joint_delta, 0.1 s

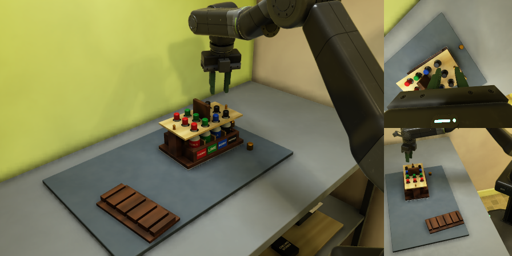R joints 55 58 41 -2 75 19, 407 -627 179, 3 -10 -99, -96 -28 0, 33. Torso joints 507. Base. Camera 396 431 621, 8 -87 -48, -100 -8 -2

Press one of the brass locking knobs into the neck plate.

R524544439500535560500 B500500500
